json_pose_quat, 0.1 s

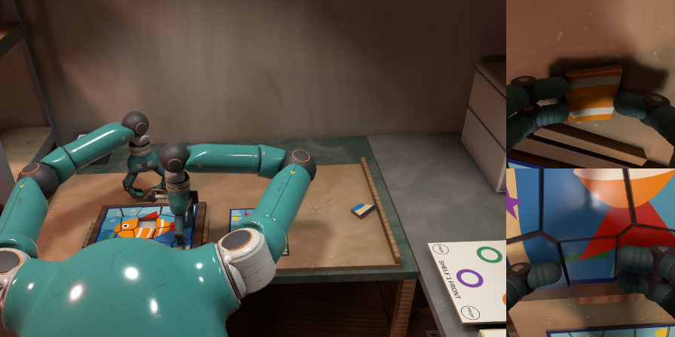R 404 -88 45, 0 1 -100, 99 -12 0, 43, tips 0 -32 130, 12 29 131, -12 29 131. L 624 26 27, -1 -1 -100, 27 -96 0, 34, tips 0 27 130, 12 -25 131, -12 -25 131. Base. Camera -623 -215 900, 84 -5 -55, -9 -100 -4
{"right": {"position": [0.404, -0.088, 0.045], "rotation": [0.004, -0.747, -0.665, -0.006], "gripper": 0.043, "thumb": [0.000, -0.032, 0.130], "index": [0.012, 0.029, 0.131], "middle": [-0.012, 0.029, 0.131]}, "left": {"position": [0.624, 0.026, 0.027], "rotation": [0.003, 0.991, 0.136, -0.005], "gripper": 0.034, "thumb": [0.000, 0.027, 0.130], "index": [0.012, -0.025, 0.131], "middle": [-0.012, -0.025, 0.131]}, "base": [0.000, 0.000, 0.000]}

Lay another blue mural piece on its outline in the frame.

{"right": {"position": [0.404, -0.089, 0.059], "gripper": 0.052, "thumb": [0.000, -0.036, 0.133], "index": [0.012, 0.037, 0.137], "middle": [-0.012, 0.037, 0.136]}, "left": {"position": [0.624, 0.026, 0.031], "gripper": 0.020, "thumb": [0.000, 0.016, 0.125], "index": [0.012, -0.016, 0.128], "middle": [-0.012, -0.016, 0.127]}}
